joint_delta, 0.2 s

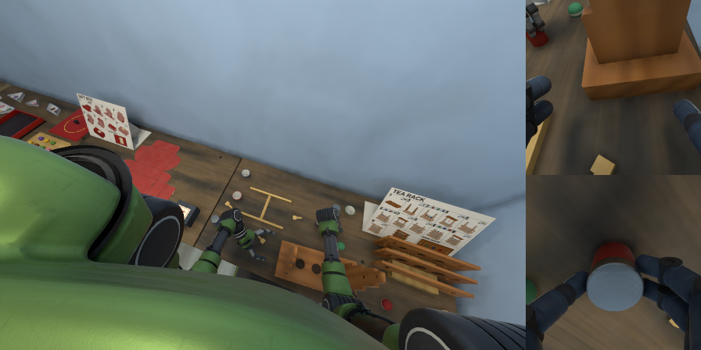R joints -11 -5 82 -36 -55 -115, 455 -203 806, -1 1 -100, -77 63 2, 37, tips 0 -28 145, 12 27 146, -12 27 146. L joints 5 -21 87 39 -108 -38, 236 47 854, 12 -86 -50, -97 1 -26, 106, tips 0 62 145, 12 -61 147, -12 -61 146. Torso joints 780. Base. Camera 95 22 1770, 48 17 -86, 33 -94 0

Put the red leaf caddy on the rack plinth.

R500495520506488489484t500509497i500493498m500493498 L500500500500500500501t500500500i500499500m500499500 B500500500
